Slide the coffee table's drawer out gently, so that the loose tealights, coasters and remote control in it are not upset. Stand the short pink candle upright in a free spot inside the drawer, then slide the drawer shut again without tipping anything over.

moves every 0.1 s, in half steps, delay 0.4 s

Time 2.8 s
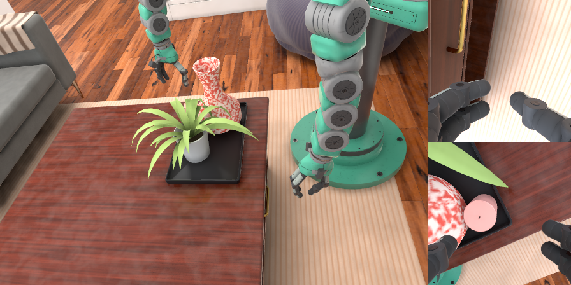C545 R426675505500600500417500556082t500450646i512549647m488549647e452549520 L527716396471596496596529501019t500519645i512483646m488483646e543585405

R519528493498568499500 L477546528508508542500
R516526494498564499500 L482542517508498539500
R516522494500558500500 L488540511507492536500
R511518495500546500500 L493532503507490529500
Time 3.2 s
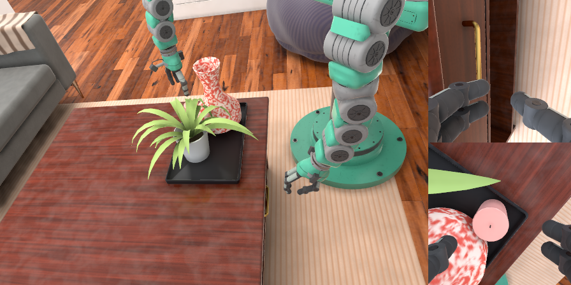C545 R430681503500600500454499589082t500450646i512549647m488549647e453553516 L521725405452587508586549483020t500519645i512482647m488482647e551599399

R508512496500530500500 L497522498506490520500
R503506499500516500500 L499512494502492511500
R502502501 L501506498501496506500
hold
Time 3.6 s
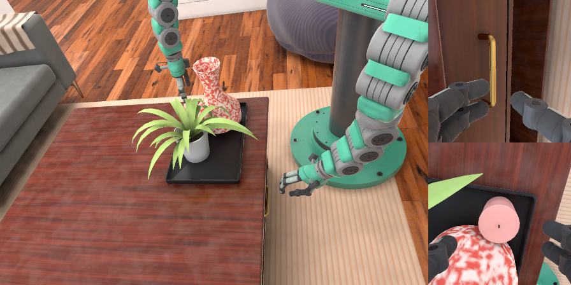C545 R434686502500600500497500600082t500450646i512549647m488549647e454557513 L517734410431571512570570487020t500519645i512482647m488482647e567619391

hold
R500502500t500501500
R500508500 L494504501
R500516500 L487510501
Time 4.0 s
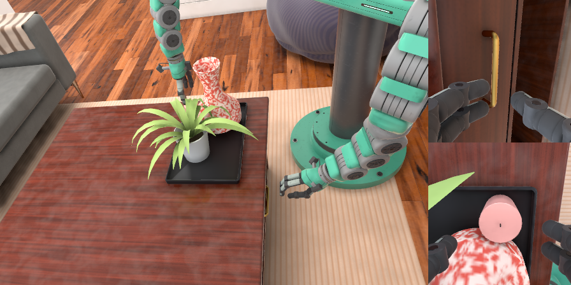C545 R434687502500600500507500600082t500450646i512549647m488549647e455559512 L516736409425566510565575491020t500519645i512482647m488482647e575628389

R500528500 L478516505
R503540499 L470522506500498500500
R504550501 L461528508
R502552501 L457530507
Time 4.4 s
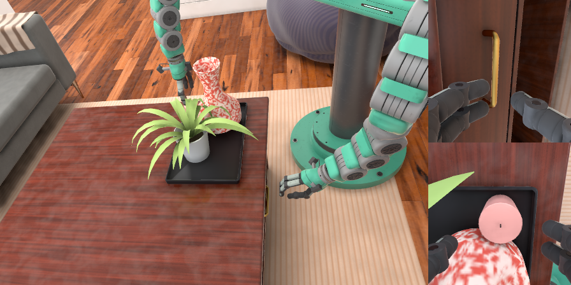C545 R434688502500600500507500600081t500450646i512549647m488549647e455559512 L516736409425565510565576492020t500519645i512482647m488482647e575629389

R500550500 L461528505e467526517
R500544500t500502500i500498500m500498500 L466524504e461520515
R500536500t500504500i500496500m500496500 L472520503e467516514
R498526499i500496500m500496500 L477518502e478514512
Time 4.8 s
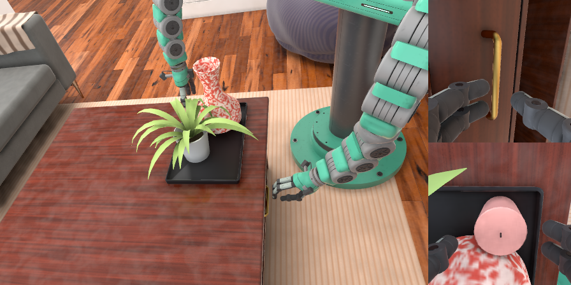C545 R435697502501600501507499600081t500450646i512549647m488549647e453566511 L509741411425565510565576492020t500519645i512482647m488482647e572633391

R498516499t500503500i500495500m500495500 L483514503
R500510500i500495500m500495500 L486512503
R500506500t500502500i500495500m500495500 L492508502
Rt500502500i500495500m500495500 L494506501t500498500i500503500m500503500e487502506
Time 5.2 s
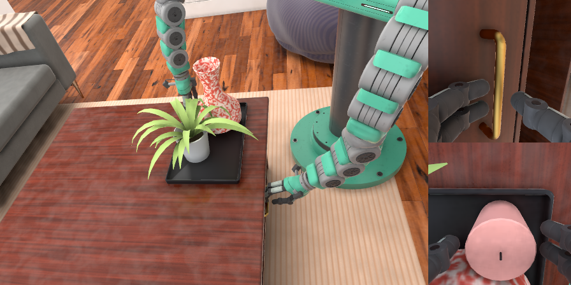C545 R435706502500600500507500600077t500453646i512547647m488547647e452575510 L502746411425565509565576492020t500519645i512482647m488482647e566638394

Rt500504500i500495500m500495500 Lt500495500i500505500m500505500e482498505
Rt500504500i500495500m500495500 L494500501
Rt500504500i500495500m500495500 Lt500495500i500505500m500505500
Rt500505500i500495500m500495500 Lt500495500i500505500m500505500e488498504
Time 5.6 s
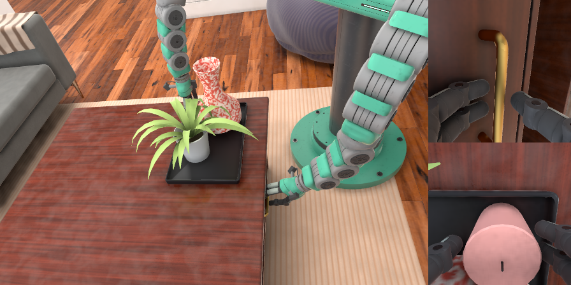C545 R435708501500600500507500600069t500455646i512541647m488541647e452578510 L499748412425565509565576492020t500519645i512482647m488482647e564641396

Rt500505500i500500499m500495500 L499502502t500495500i500505500m500505500
Rt500505500i500501500m500495500 Lt500495500i500505500m500505500
R500500500t500504499i500496499m500497499 L500502500t500501500i500505500m500505500
Rt500513497i500488498m500490497 Lt500497499i500503499m500503499
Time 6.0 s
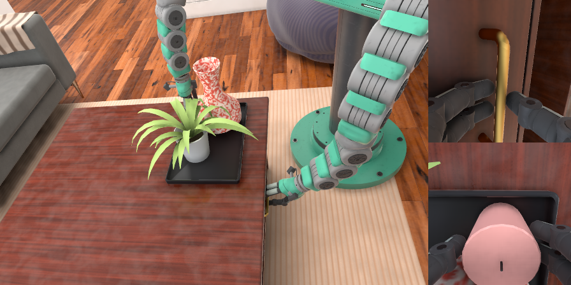C545 R435708501500600500507500600060t500459646i512537647m488537647e452578510 L498749412425565509565576492010t500515645i512487647m488487647e561641397

Rt500522495i500482497m500483496 L500500500t500488494i500508496m500508496
Rt500525493i500481496m500480495 Lt500480489i500514492m500514492
Rt500525493i500481496m500480495 Lt500479488i500515491m500516491
R499492502t500525493 L506498499t500480489i500515492
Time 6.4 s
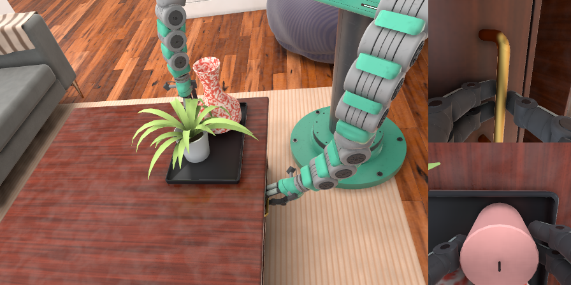C545 R435708502500600500507500600055t500463646i512535646m488534647e452578510 L498749412425565509565576492001t500511646i512493647m488493647e560641397

R499484502i500481496 L511496498i500514493m500514493
R495472504 L518494498499500497500t500482490
R493462507 L527494496
R494452520 L534494496499500497500
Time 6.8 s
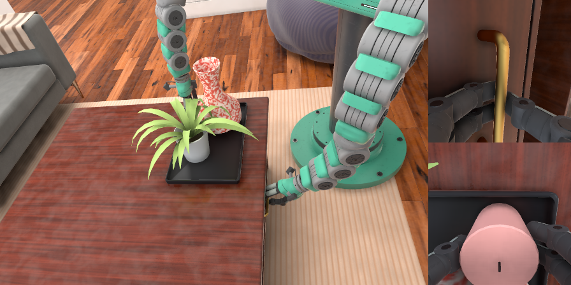C545 R435708502500600500507500600052t500464645i512533646m488533646e452578510 L498749412425565509565576492000t500507644i512496645m488495645e559641397

R499450535 L539494495499500497500
R504452555500498500500 L547494495
R511456570500496500500e493452562 L552494494501500496500
R515460575500492500500 L558494493499500494500
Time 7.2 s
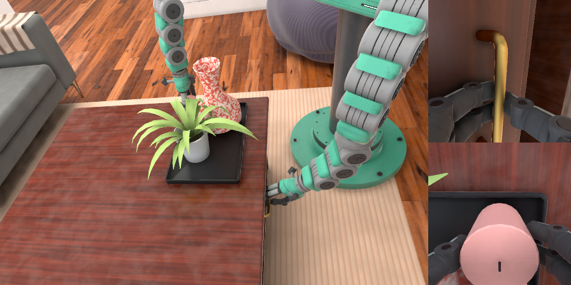C545 R434702503500600500507500600052t500464645i512533646m488533646e452573512 L500750412426566509566575492000t500506644i512495645m488495646e560641397

R527468571501486498500 L560494492499500494500
R542474556501482498500 L563494491499500494500
R560482540501482498500 L563494491500500493500
R579490519503480499500 L563494491
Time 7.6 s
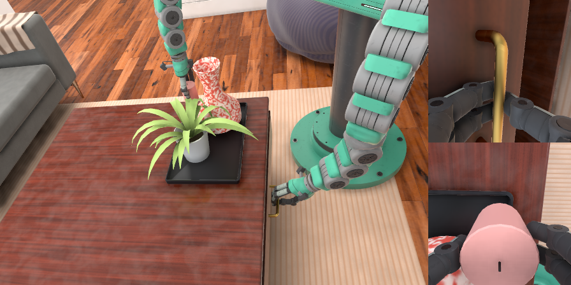C545 R434693513499600500505500600052t500464645i512533646m488533646e451562521 L507749411427568509567574492000t500506644i512495646m488495646e564640395

R589494504502480501500 L562492490501500496500
R596498496500480500500 L562492490499500494500
R600498497499482497500 L560492492499500494500
R599498496501480498500 L562492493499500494500
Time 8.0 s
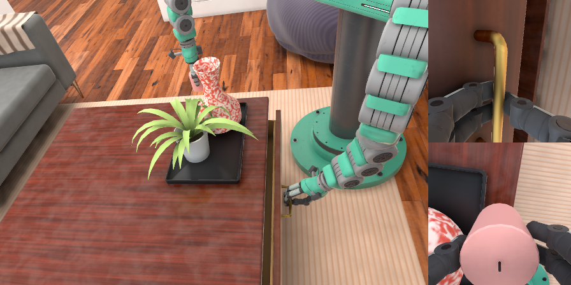C545 R445687526500600499493501600052t500464645i512533646m488533646e453556530 L519750410430571509570571491000t500506644i512495646m488495646e570638391

R600500497501480498500 L563492491500500493500
R597500495500480500500 L563492491
R598498493499480497500 L563492491499500494500
R589500485499480497500 L563492491499500494500
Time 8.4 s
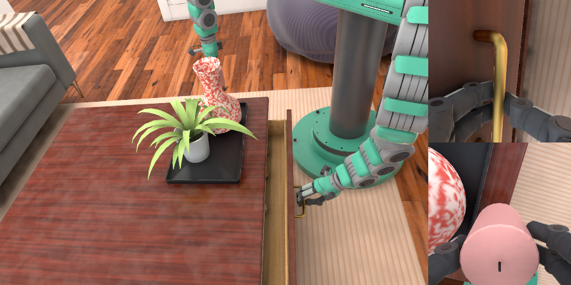C545 R465687525500600500478500598052t500464645i512533646m488533646e462554525 L529750408432573508572569491000t500506644i512495646m488494646e578637388

R579504475498482499500e559516440 L562492493500500493500
R560510456500482500500e558518430 L562492493
R545516439501480498500e552518429 L560492492501500496500
R527522422501480498500 L560492492499500494500
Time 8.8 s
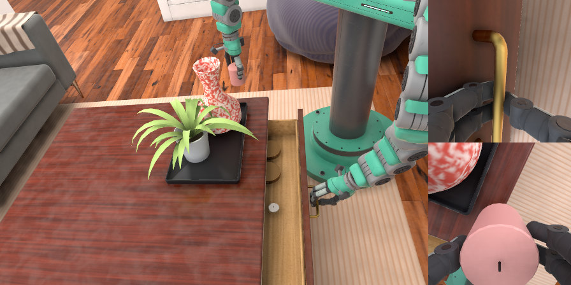C545 R486687524500600500464500593052t500464645i512533646m488533646e474555516 L541750407435575508575566490000t500506644i512495646m488495646e587636385

R518524411498480499500 L560492492499500494500
R512526405498480499500 L559492494499500494500
R513526408498482499500 L557492494
R509522415497484501500 L549492494501500496500
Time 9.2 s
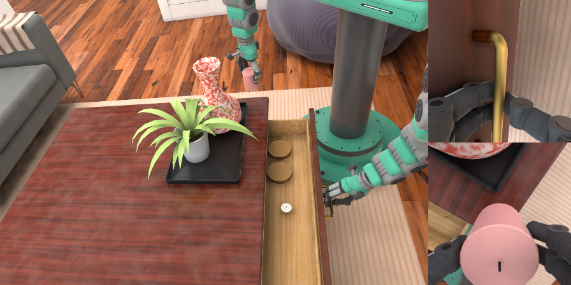C545 R498690514500600501451499587052t500464645i512533646m488533646e486559502 L551750405437577508577563491000t500506644i512495646m488495646e596635382

R509518429500484500500 L545492494501500496500
R507512449500488500500 L538492497
R503508466 L531492497499500497500
R503504488498498499500 L524492497
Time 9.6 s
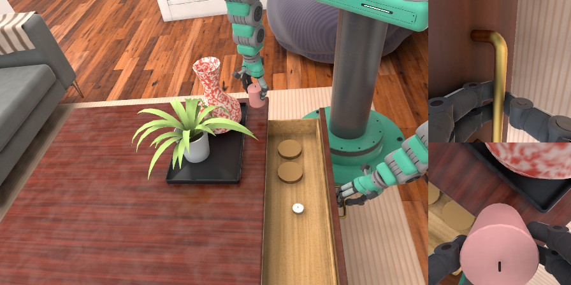C545 R500695497500600500441500581052t500464645i512533646m488533646e494563487 L560750404439579507578561490000t500506644i512495645m488495646e605634380

L521492497
hold
R500498500
Lt500482489i500516492m500516492
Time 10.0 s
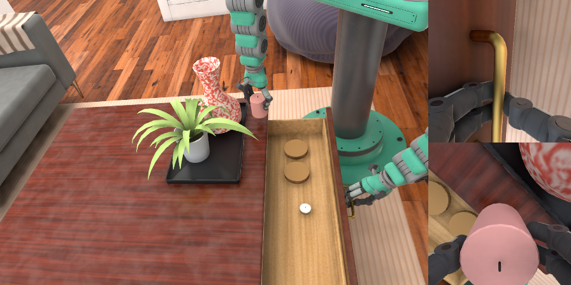C545 R501698485500600500435500576052t500464645i512533646m488533646e499565479 L567750404441581507580559490000t500505644i512495645m488495646e611633379

hold
R501498498 Lt500486492i500512494m500512494
R507500490500496500500 L504492501t500495498i500504498m500504498
R514500478500492500500 L503494499t500501500i500499500m500499500
R526502457500488500500 Lt500501500i500499500m500499500
R536502438500482500500 L504492501t500502500i500499500m500499500
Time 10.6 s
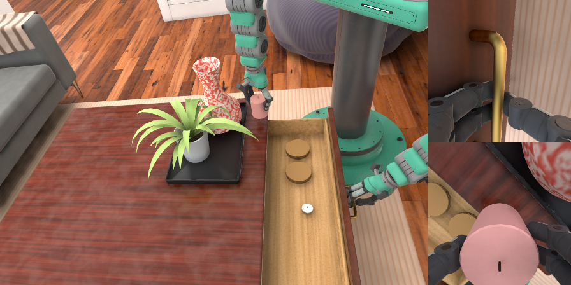C545 R501698484500600500434500575052t500464645i512533646m488533646e498566480 L568750403441581507580559490000t500505643i512495645m488495646e612633379

R542508418499476502500 L504490498t500502499i500499499m500499499
R542512403499472502500 L504490498500500500500t500506499i500495499m500495499
R542518401500472500500 L504492498t500511500i500491499m500491499
R537524397498472499500 L504492498t500512501i500491499m500491499
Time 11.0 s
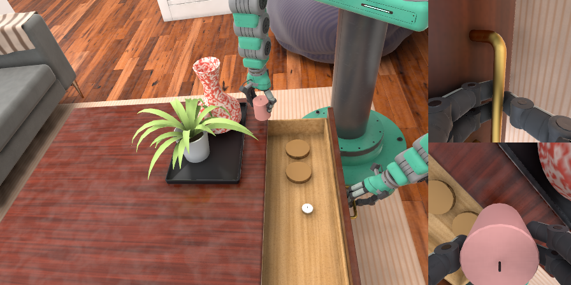C545 R505699480500600500431500572052t500464645i512533646m488533646e502566476 L568750403442581507580559490000t500507644i512492646m488492646e612633379

R533534402498470499500 L507490497t500506501i500493500m500493500
R526540400497472501500 L508488498500500500500t500501501i500498501m500498501
R523546403500474500500 L511486498m500501501
R521552406500478500500 L512488496
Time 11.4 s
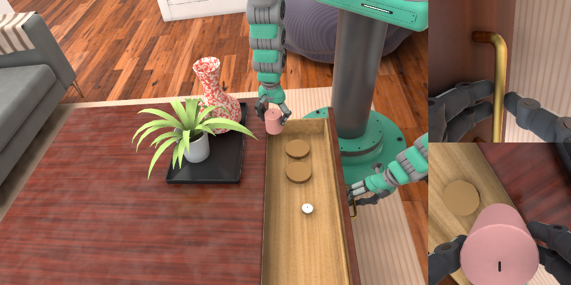C545 R513701461499600500418499558052t500464645i512533646m488533646e515568464 L569748404442581507580559490010t500514644i512486646m488486646e613632379

R517558416497484501500 L518490495i500501500
R515568431497490501500 L519494496i500501500
R510576449e528588483 L520500499501500498500
R505584470 L519506500
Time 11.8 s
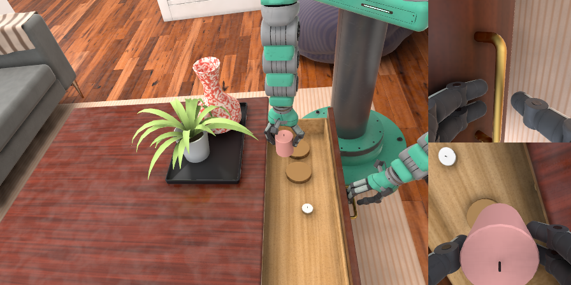C545 R519710440500600501408500540052t500464645i512533646m488533646e523579454 L571746403442581507580559490021t500519645i512481647m488481647e615630378

R501586488 L518510498
R499584494 L516512498498500499500
R499576502 L511516498
R497562501 L507518500
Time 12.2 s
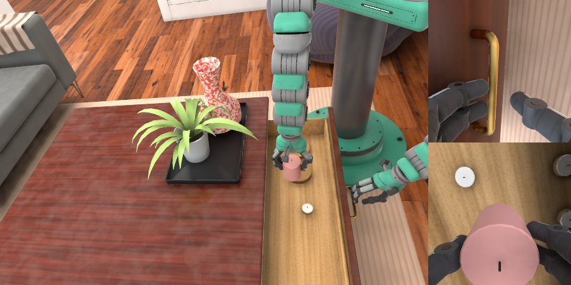C545 R523724425500600501405500532052t500464645i512533646m488533646e530595447 L574745403442581507581558490020t500519645i512482647m488482647e620628377

R498548506 L503518499
R499534502 L500514500
R500522500 L500510500501500498500
R501516503 L500508500
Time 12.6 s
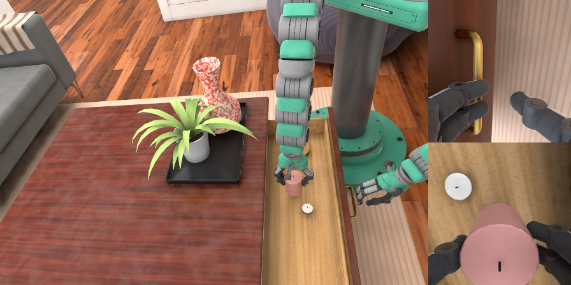C545 R523739423500600501405500532052t500464645i512533646m488533646e532614447 L577747402442582507581558490020t500519645i512482647m488482647e623630378

hold
R499504502
hold
hold
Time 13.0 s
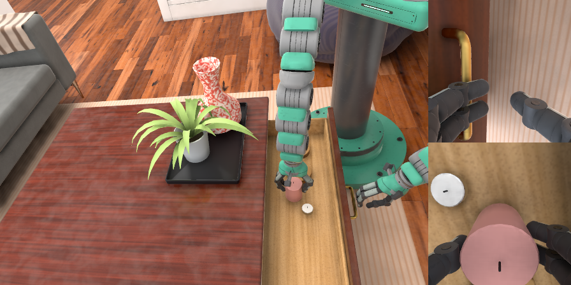C545 R523749423500600500405500532052t500464645i512533646m488533646e533622449 L578750402443582507581558490020t500519645i512482647m488482647e622633378

Rt500519496i500485497m500485497
Rt500506499i500495499m500495499
Rt500499500i500501500m500501500
Rt500499500
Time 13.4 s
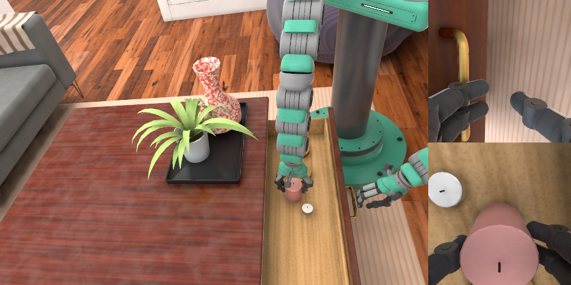C545 R523750423500600500405500533052t500464645i512533646m488533646e533623449 L578751402443582507581557490020t500519645i512482647m488482647e622633378

Rt500499500i500502500m500502500
Rt500498500i500502500m500502500
Rt500495500i500507500m500507500
Rt500492500i500509500m500509500
Rt500494500
Rt500497500
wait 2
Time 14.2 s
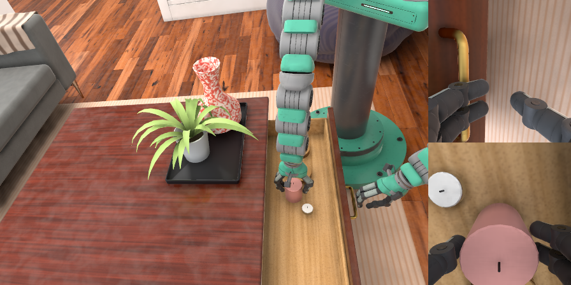C545 R523750423500600500405500533063t500459645i512538646m488538646e532623449 L578751402443582507581557490020t500519645i512482647m488482647e622633378

Rt500498500i500503500m500503500
R500492500
R500480500i500502500
R500462500
R500446500
R499424497 L497500501
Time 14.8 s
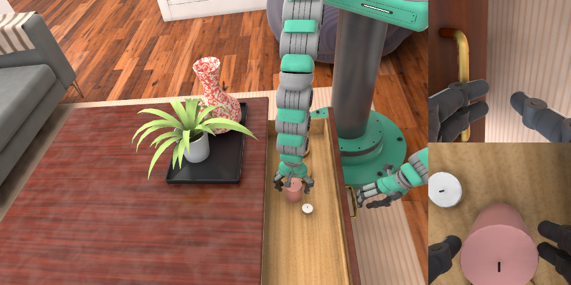C545 R523750423500600500405500533074t500454645i512545646m488545646e532623449 L578751402443582507581557490020t500519645i512482647m488482647e622633378

R501410498 L494500501
R501402506 L487500501
R499400509 L481500504
R502410526 L471500505
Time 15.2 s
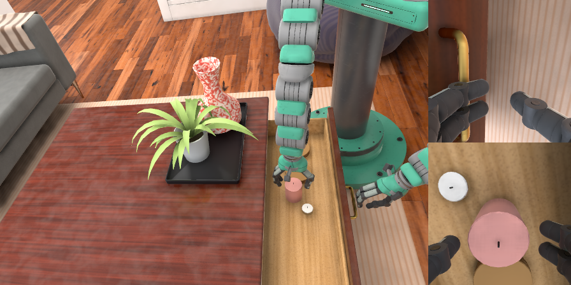C545 R523743424500600500405500533076t500453645i512546646m488546646e532615448 L578751402443582507581557490020t500519645i512482647m488482647e622633378

R505426547 L461502505i500497501
R506440567 L447504508i500493503m500493502
R507456587503500499500 L438504510i500490504m500490503
R509464599 L431506510i500488504m500488504
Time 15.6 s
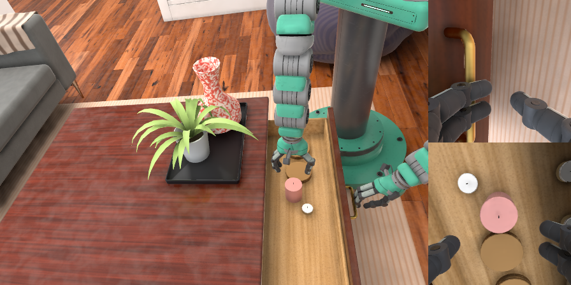C545 R523721425499600499405500532076t500453645i512546646m488546646e531595448 L575750402443582507581557490015t500519645i512486645m488486645e620633378

R508470604 L428506510i500486504m500487504
R508470604 L426504511i500485504m500486504
R510472605 L426504511499500502500i500485505m500486504
R510470605 L424504510i500485505m500485504
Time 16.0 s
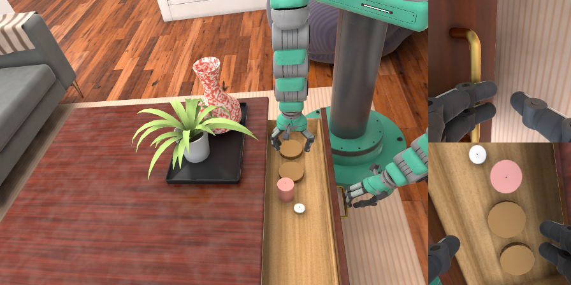C545 R524710437499600499405500532076t500453645i512546646m488546646e528579453 L568750403443582507581558490012t500519645i512490644m488489644e611633379

R510472605 L427502509i500484505m500485504
R509474595 L427502509i500484504m500485504
R508476579 L427502509
R506484557 L425502508i500484503
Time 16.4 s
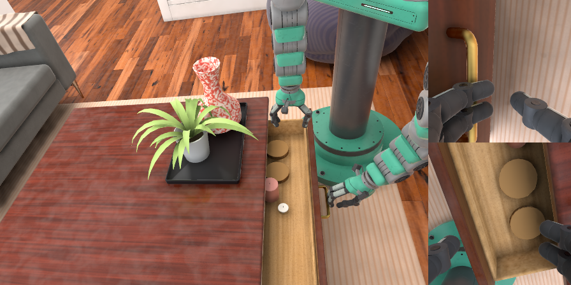C545 R527703462499600499405500532077t500453645i512546646m488546646e528570461 L553751405442581507581558491016t500519645i512486645m488486645e596633381

R503492538 L425500508m500487503
R502496518 L427500509
L425500508
L425500508
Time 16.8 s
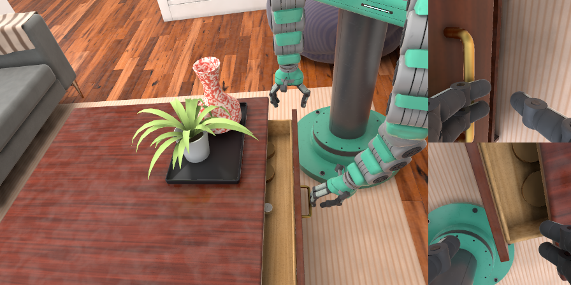C545 R528697480499600499405500532077t500453645i512546646m488546646e528566468 L540751407442581507581558491019t500519645i512483647m488483647e582633385

L427500509
L430500509m500488502
L435500507
L441498506m500489502
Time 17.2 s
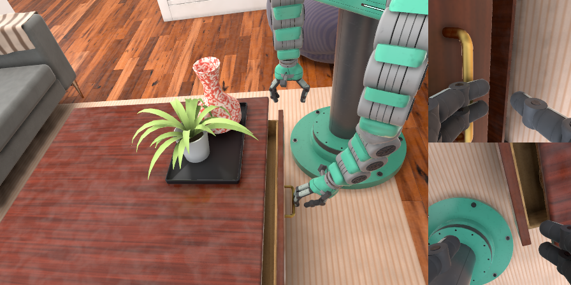C545 R529696484500600500405500532077t500453645i512546646m488546646e528565470 L527751408442581507581558491020t500519645i512482647m488481647e569632390

L445498507
L453498505499502502500m500490502
L462498503
L469500503
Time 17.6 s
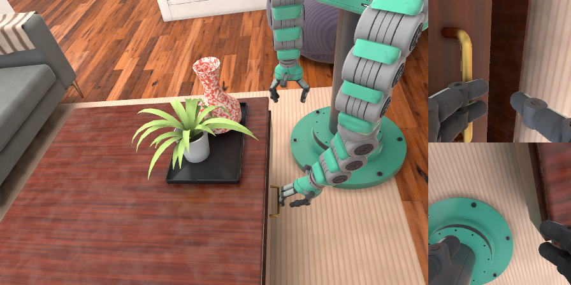C545 R529696483500600500405500532077t500453645i512546646m488546646e528565470 L515751410442581507581558491021t500519645i512481647m488481647e558632395

L473500504m500490502
L477500502i500488502
L480500501m500491502
L480500501
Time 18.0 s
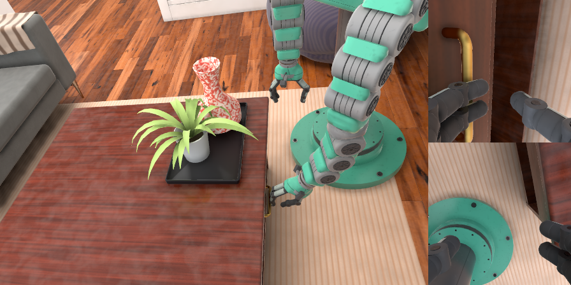C545 R529696483500600500405500532077t500453645i512546646m488546646e528565470 L508751411442581507581558490020t500519645i512481647m488481647e553632398

L482500502
L482502502
L483502501500500500500i500483504m500486504
L487502501i500482504
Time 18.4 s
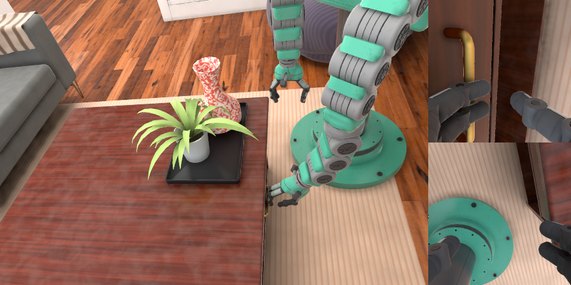C545 R529696483500600500405500532077t500453645i512546646m488546646e528565470 L506751411442581507580559490018t500519645i512484646m488483646e552631399

L496500499i500481504m500484504
L508496498i500481505m500484504
L524488497t500503500i500479504m500482503
R500500500 L541476496t500508500i500476501m500479501
L556466491t500512500i500479498m500485498
